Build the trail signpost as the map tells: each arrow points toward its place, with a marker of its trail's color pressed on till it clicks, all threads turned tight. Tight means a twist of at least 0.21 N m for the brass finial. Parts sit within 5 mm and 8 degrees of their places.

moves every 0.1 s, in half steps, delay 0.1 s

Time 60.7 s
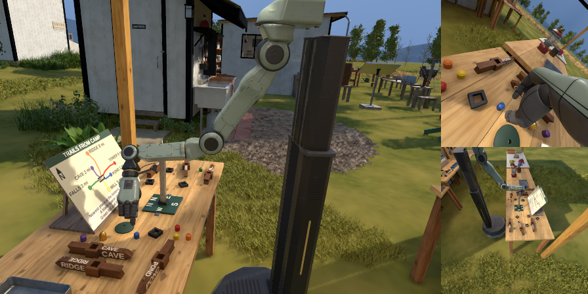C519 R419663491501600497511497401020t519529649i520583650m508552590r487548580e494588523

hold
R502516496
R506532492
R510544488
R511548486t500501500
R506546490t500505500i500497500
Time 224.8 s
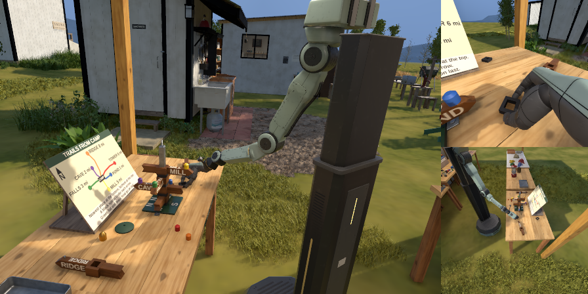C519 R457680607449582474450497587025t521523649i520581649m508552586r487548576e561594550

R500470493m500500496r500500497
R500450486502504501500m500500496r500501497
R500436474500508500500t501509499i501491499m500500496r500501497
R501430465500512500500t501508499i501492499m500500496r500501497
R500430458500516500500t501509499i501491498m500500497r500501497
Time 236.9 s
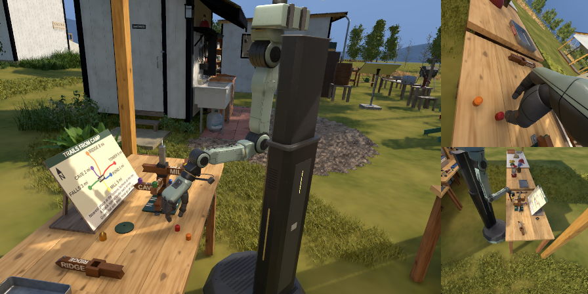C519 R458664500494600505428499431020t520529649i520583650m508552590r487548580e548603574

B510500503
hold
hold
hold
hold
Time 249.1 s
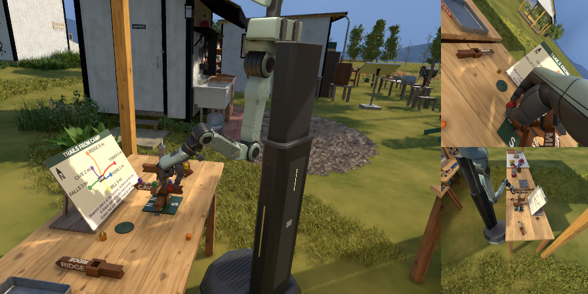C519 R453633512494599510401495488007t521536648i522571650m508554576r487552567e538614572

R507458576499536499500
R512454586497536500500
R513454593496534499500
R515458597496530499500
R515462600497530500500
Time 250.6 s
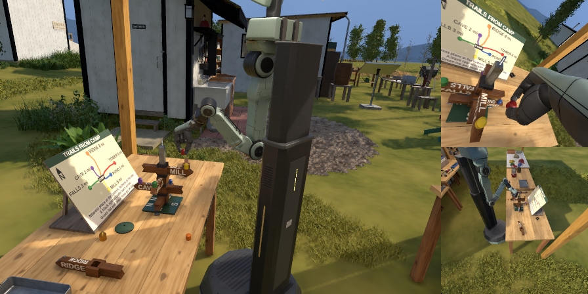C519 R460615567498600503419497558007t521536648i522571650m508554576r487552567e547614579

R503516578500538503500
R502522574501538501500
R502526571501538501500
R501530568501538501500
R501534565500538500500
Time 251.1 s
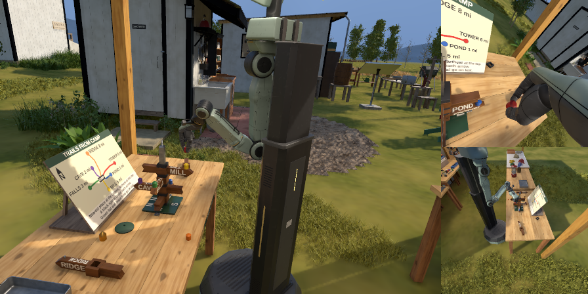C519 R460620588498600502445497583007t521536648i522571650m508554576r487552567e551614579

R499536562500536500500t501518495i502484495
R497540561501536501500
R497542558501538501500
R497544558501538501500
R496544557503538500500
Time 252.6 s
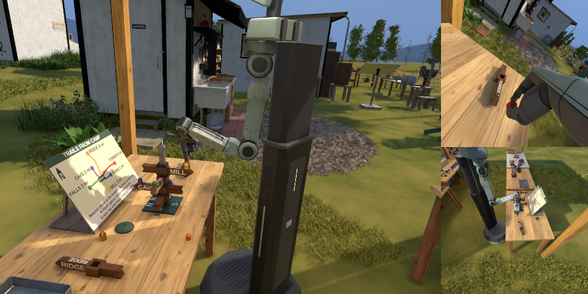C519 R458648623500600503521497598007t520537648i521572651m508554576r487552567e539614578

R495548543500534500500
R495542537501528499500
R496536530501524499500
R496528524500520500500
R498520517500514500500
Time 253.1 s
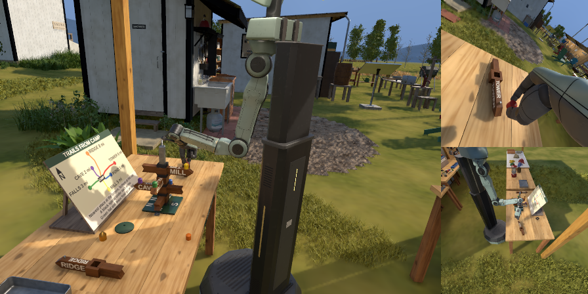C519 R457660633502600503548497588007t520537648i521572651m508554576r487552567e529613582

R499512510500508500500
R499506504
hold
hold
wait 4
R497508506504500501500
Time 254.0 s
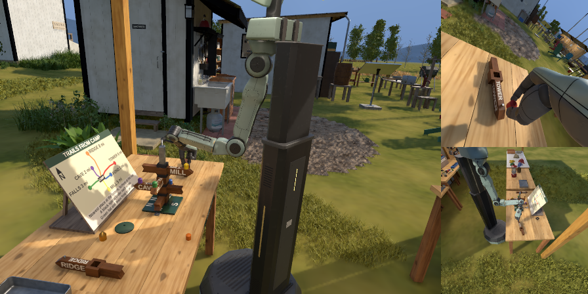C519 R457663635502600503552497585007t520537648i521572651m508554576r487552567e526612583

R493516513507500501500
R493520513506500500500
R493518510504500498500
R496516507
R497516503501500501500
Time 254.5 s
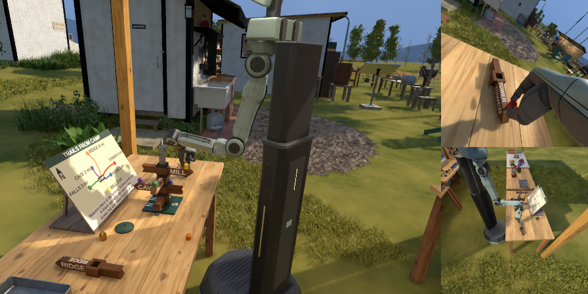C519 R455667638502600507552493585007t520537648i521572651m508554576r487552567e524612583

R500514500
R501516499
hold
hold
hold
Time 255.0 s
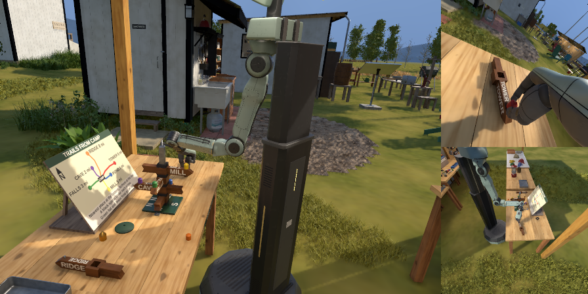C519 R455670638502600507552493585007t519537648i521572651m508554576r487552567e524612583

hold
hold
hold
R499504501t505530488i506469486m500500502r500499502
R500508500t507547476i510453472
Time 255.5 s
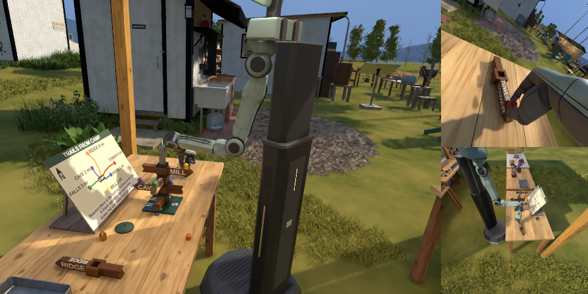C519 R455670638502600507552493585007t519537648i521572651m508554576r487552567e524612583

R500514500t509552470i512449466m500500501r500499501
R500520500t509553470i512448466m500500499
R501524501r500500499
R503528503t508550472i512445465
hold
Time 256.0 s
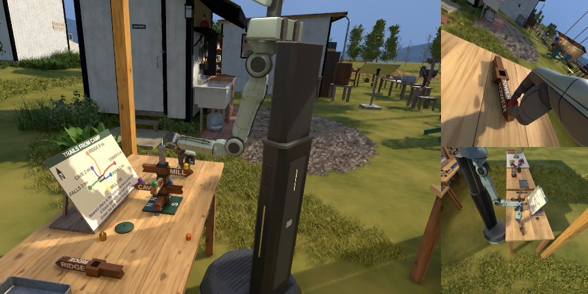C519 R454671638501600508552492585004t519541647i521574650m508554576r487551568e524612583

hold
R504512504t506539482i509455478
R504502504t502514495i503483495
R504502504t500500499i500501500
Rt500501500
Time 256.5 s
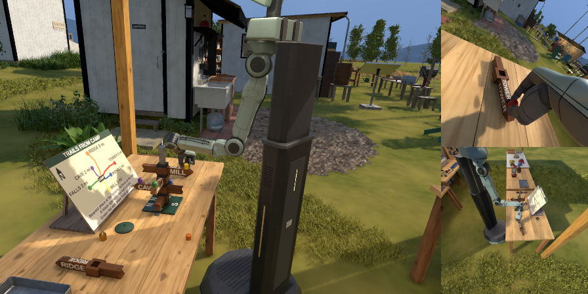C519 R454671638502600508552492585005t518540647i521573650m508554576r487551568e524612583

R503502500t500501500i499502500
R500498500500502500500i499501500
R499486501501504501500t500499499i499502499
R499472504503506503500t501493500i499507500m500500502r500499503
R497470506504514507500t501491501i499507500m500500505r500499506
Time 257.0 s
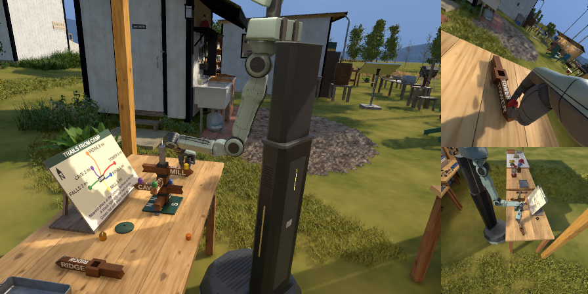C519 R455670639501600508554493584008t518538647i521577650m508554576r487551568e524612583

R497478509506520511500t501494501i499504500m500499505r500499506
R496486510509524511500t501495501i500503500m500499508r500499507
R495490511510530513500t501493501i500505500m500500505r500499506
R493492513512530514500t501491501i500509500m500501505r500499505
R493494516513530512500t500489500i500510500m500500503
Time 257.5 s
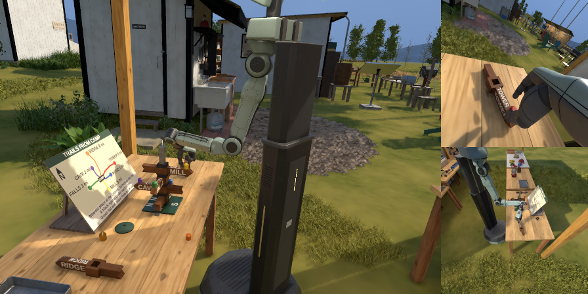C519 R453664641494599515570493571022t519528648i520586650m508552584r487549577e521611584

R493496519514530511500t500491500i500508500m500500503
R491496521514530511500i500504500m500500503
R486494526514532511500m500500502
R485494530514532508500
R484494529514530508500
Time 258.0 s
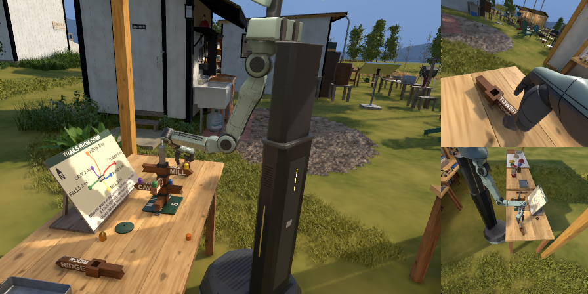C519 R451663648489594531589495546039t520516649i520596650m508553589r487549580e513609587

R485494524514530508500
R488496521514528505500
R489496517513524504500
R490496513511518503500
R493498510509514503500
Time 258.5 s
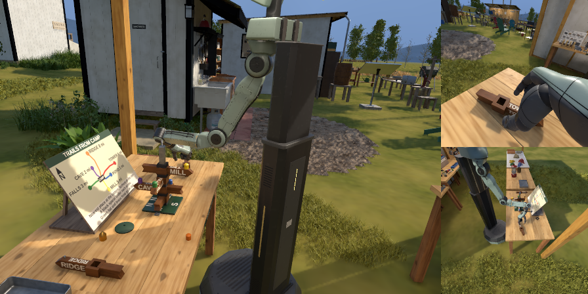C519 R447661655495588547598496519040t520516649i520596650m508553589r487549580e501604592

R496498507506512503500
R499498504504508501500
R499500501
hold
hold
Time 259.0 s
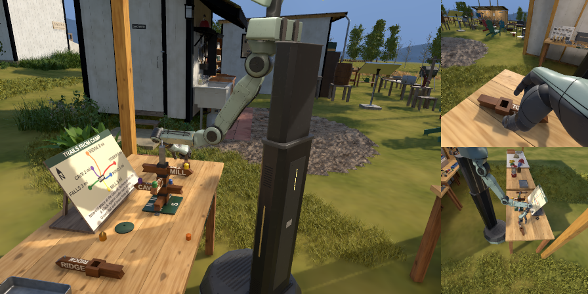C519 R446661657498585552599497509040t520516649i520596650m508553589r487549580e497601594

hold
hold
R507514510
R517530519500498500500
R523540525500496500500
R526546528500494500500t500502500i500498500
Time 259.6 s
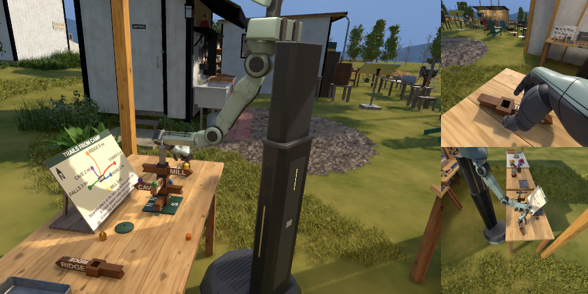C519 R448665660497586552599496511040t520516649i520596650m508553589r487549580e498601594

R520546522t500506500i500495500
R510542513
R503530506t500505500i500495500
R500520500t500504500i500495500
R501510499i500495500
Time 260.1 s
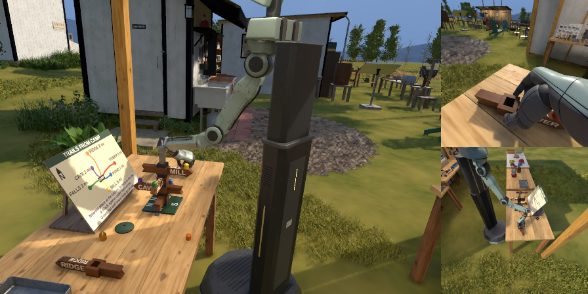C519 R452676664496585552599496513031t520522649i520591650m508553589r487549580e499601596

Rt500504500i499500500
R500500500t500499500i500499500
Rt502521495i503479495m500500498r500500498
Rt504542486i507458485m500500496r500500496
Rt506556475i510446474
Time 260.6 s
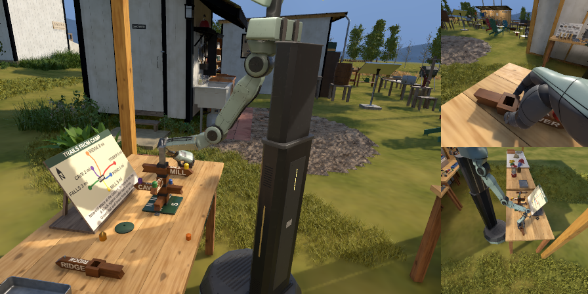C519 R452677664496586552599497513025t520525648i520587650m508553588r487549579e498601596

R500496500500498500500m500500496r500500496
R500482497500496500500t507555475i509445473m500500496r500500497
R498468493500492500500t508552476i510443472m500500496r500500497
R495462487500484500500i511441472m500500496r500501497
R494458480500476500500
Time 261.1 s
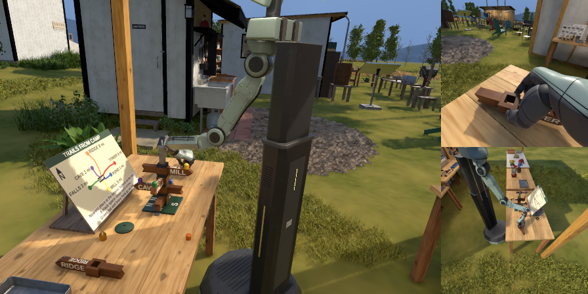C519 R451672663493586551598497518021t519531647i520591649m508553582r487549573e501603595

R494456475500470500500t507548478m500500496r500501497
R492458473500466500500
R491462475501464501500m500501497r500501497
R491466475501464501500
R492468473501464499500
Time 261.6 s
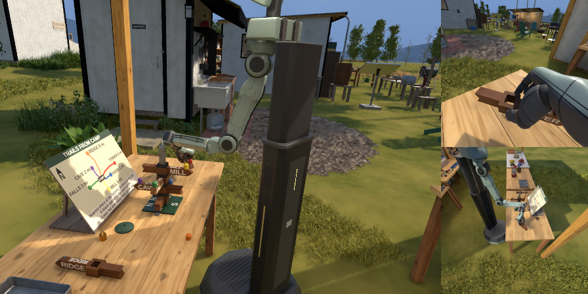C519 R448661656478586546588497547022t519531647i519591649m508553577r487551569e516610587

R491468472501464499500
R490468473501464501500
R490468473501464501500
R489466471500464500500
R489464468500464500500
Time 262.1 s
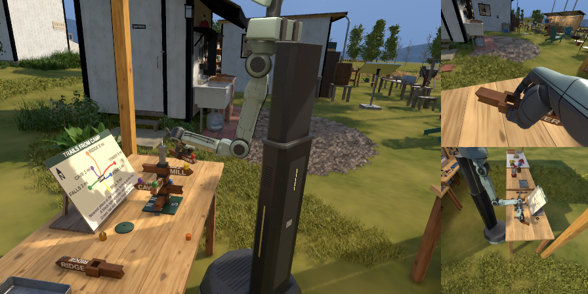C519 R445653649465586538569496573022t519531647i519591649m508554576r487551568e530613581

R489462465500464500500
R488460463500464500500
R486458462500464503500
R486454459500464503500
R488452455500464500500
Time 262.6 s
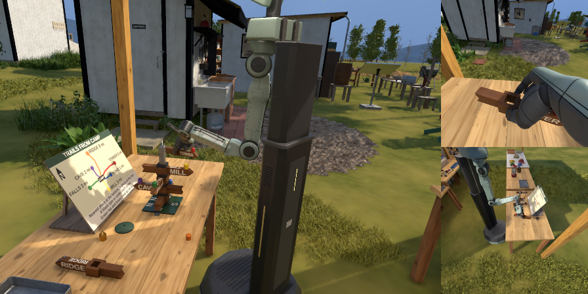C519 R441641637453586521536497593022t519531647i519591649m508554576r487551568e542614578

R485450452500464500500
R483446448500464500500
R480442445500464500500
R482438441499464501500
R482436438499464501500
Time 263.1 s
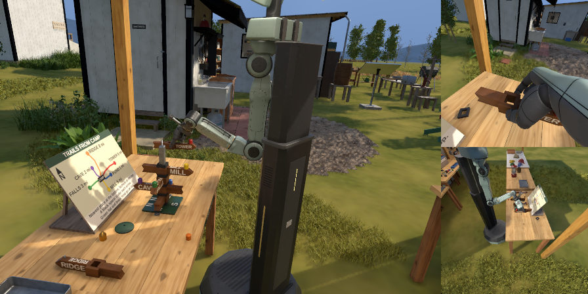C519 R436625621449586504502496600022t519531647i519591649m508554576r487551568e547614577

R483436437500464500500
R483438437500464500500
R485442441499464501500
R489450445497464500500
R492456448499464499500
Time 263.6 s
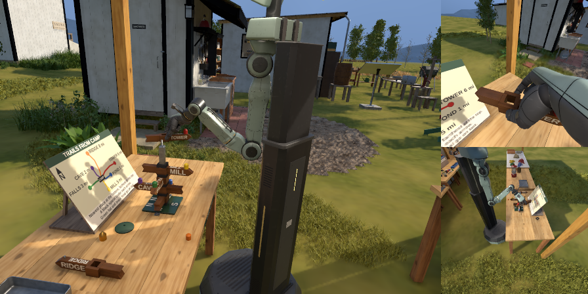C519 R432608603450586487468496595022t519531647i519591649m508554576r487551568e544614578

R495458451500464500500
R498462453499462501500
R499464455497462500500
R500466456499464499500
R501470459500464500500
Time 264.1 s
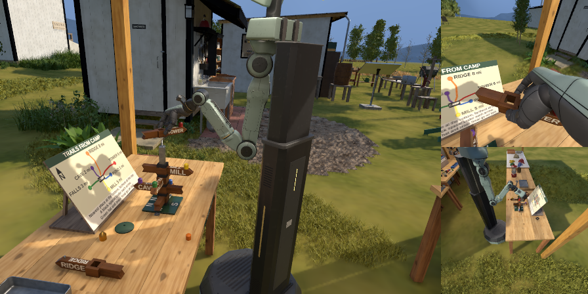C519 R431598589458586470437496577022t519531647i519591649m508554576r487551568e538614579

R502474460499464501500
R503476462497464500500
R506476462499464499500
R506476465500464500500
R506480465500464500500
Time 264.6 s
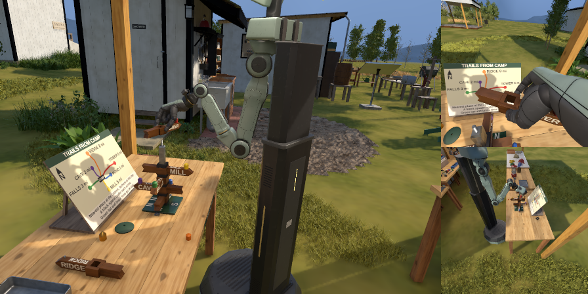C519 R433591577471586458414496551022t519531647i519591649m508554576r487551568e530613580

R506482465499464499500
R506482467499468499500
R506486473499472499500
R507490479500476500500
R505492483499482501500
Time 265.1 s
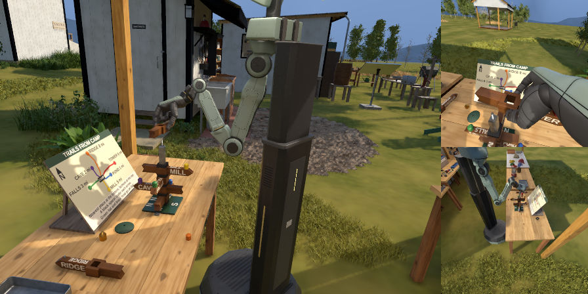C519 R435586568486586451403496522022t519531647i519591649m508554576r487551568e522611583

R503492489497488500500
R501494493499492499500
R501498496500496500500
hold
hold
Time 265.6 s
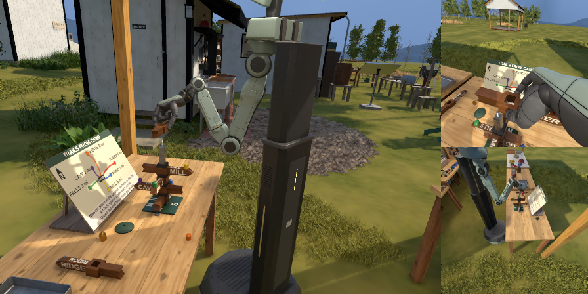C519 R436585565490586449401496513022t519531647i519591649m508554576r487551568e519611584

hold
hold
R504508484
R508518469
R510526460
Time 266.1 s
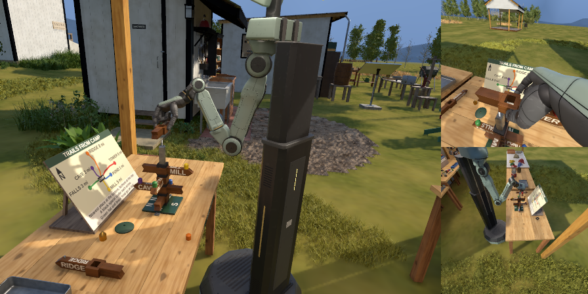C519 R437587563490586449401496513022t519531647i519591649m508554576r487551568e521611583

R511532463500502500500
R507538479
R501540493
R500536500
R501532501
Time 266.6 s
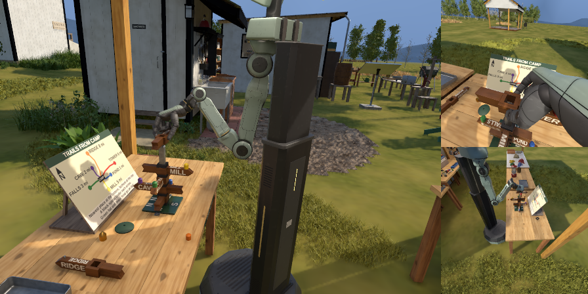C519 R438597556490586449401497514022t519531647i519591649m508554576r487551568e532613579

R500524500
R501516499
hold
hold
hold
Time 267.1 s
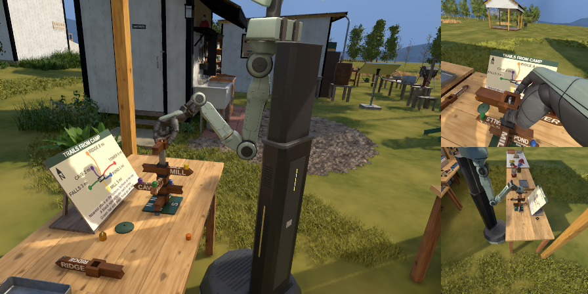C519 R438601556490586449401496514022t519531647i519591649m508554576r487551568e538614579

R500512500
R500526500
R501538501
R501548501t508548478i512440472r500501499
R500550500
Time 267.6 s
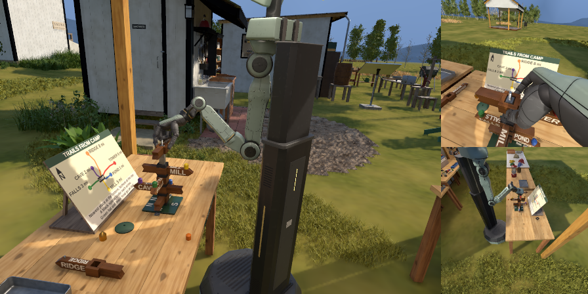C519 R438608556490586449401497514022t519532647i519591649m508554576r487551568e542614578

R500548500
R500540500
R501532501
R500520500
R500512500
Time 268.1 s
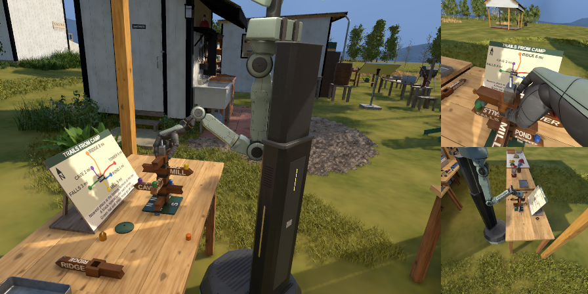C519 R438620556490586449401496514022t520532647i519591649m508554576r487552567e550614577

hold
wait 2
Rt502526492i505466492
R500498500t500501500i500499500
Rt500499500i500501500
hold
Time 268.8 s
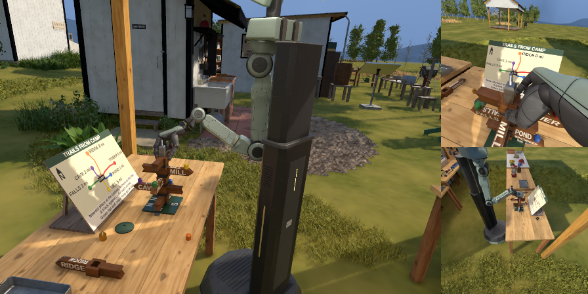C519 R438621556489586449401496514024t520530648i519591649m508554576r487552567e551614577

Ri500501500
R501496501t501500500
R500484508t500496500i500504500m500500501r500500501
R498472520500502500500t500493500i501505500m500499504r500498504
R488460536500504500500t500489500i501506500m500500507r500499506
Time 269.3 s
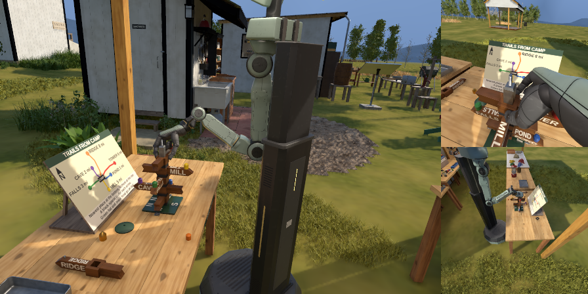C519 R439619557490586449401496514027t521528648i519595649m508554576r487552567e550614577

R476456549500508500500t499492501i500503501m500500507r500499506
R453466558499516499500i500500501m500500507r500499507
R435482565497522500500i500498500m500499506r500499506
R429508568497526500500i500497500r500499505
R435532568499530501500t500501500i500497500m500500503
